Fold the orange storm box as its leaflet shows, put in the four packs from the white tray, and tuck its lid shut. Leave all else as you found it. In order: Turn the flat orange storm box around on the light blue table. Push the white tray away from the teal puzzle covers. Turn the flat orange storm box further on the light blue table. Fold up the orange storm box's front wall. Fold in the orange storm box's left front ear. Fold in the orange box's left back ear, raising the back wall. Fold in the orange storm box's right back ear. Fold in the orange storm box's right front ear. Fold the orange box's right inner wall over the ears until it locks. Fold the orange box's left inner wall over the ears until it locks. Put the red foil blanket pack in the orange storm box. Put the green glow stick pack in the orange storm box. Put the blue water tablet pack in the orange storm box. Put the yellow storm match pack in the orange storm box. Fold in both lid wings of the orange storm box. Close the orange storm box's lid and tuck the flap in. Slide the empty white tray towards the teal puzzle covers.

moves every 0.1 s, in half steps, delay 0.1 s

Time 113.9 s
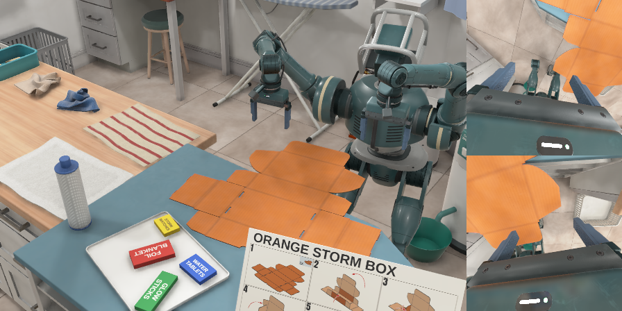C534 R523741659500600501413499549110e524699732 L602721591500600501412500548110e663689627

hold
R500498500 L500498500
R500490500e500490500 L500490500e500490500
R500478500e500478500 L500480500e500478500
R500468500e500468500 L500468500e500466500
R500462500e500460500 L500460500e500460500
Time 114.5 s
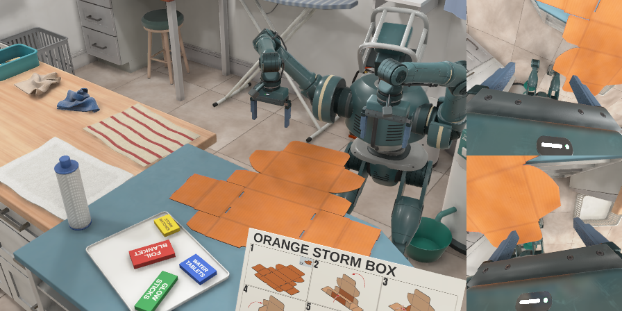C534 R523738659500600501413499549110e524697732 L602719591500600501412500548110e663687627

R500454500e501456498 L500452500e498456499
R500444500e503452499 L500444500e496456500
R500448500e503454499 L500450500e496456500
R500452500e503456499 L500454500e498458499
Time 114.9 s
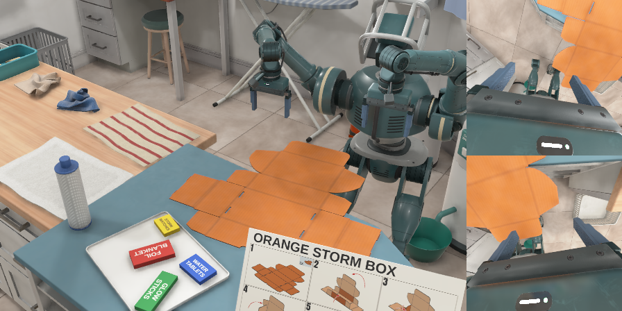C534 R523729659500600501413499549110e524688732 L602709591500600500412500548110e662678627

R500460500e500458500 L500460500e500458500
R500460500e500458500 L500460500e500458500
R500462500e499458502 L500460500e502458501
R500458500e500458500 L500458500e500458500
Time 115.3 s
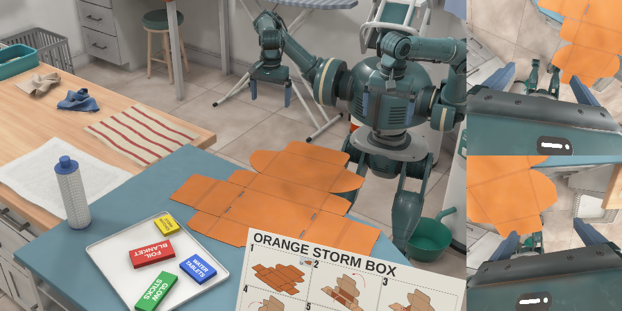C534 R524719659500600501413499549110e525679732 L602699591500600501412500548110e662670628

R500460500e498460499 L500460500e500458500
R500458500e500458500 L500458500e500458500
R500460500e500458500 L500460500e501458498
R500456500e500456500 L500458500e500458500
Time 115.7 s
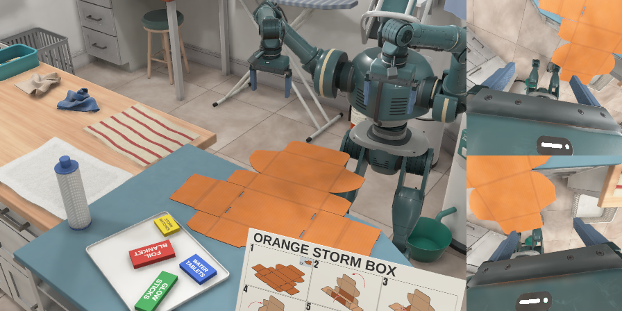C534 R524710659500600501413499549110e525670732 L602691591500600500412500548110e662661628

R500458500e500458500 L501458498e500458500
R500456500e500458500 L500456500e500458500
R500458500e500458500 L500458500e500458500
R500460500e500458500 L500460500e500458500
